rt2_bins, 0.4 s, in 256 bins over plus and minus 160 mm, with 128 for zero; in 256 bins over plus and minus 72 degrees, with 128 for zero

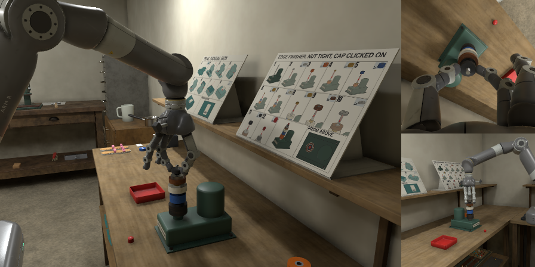R 580 174 234, 0 0 -100, -54 84 0, 30, tips 0 -28 176, 30 94 176, 0 25 177, -30 95 176. Camera 264 -660 543, 42 88 -23, 90 -43 0

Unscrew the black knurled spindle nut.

0 128 128 128 128 128 162 193 128 119 130 128 128 128 128 139 130 128 128 128
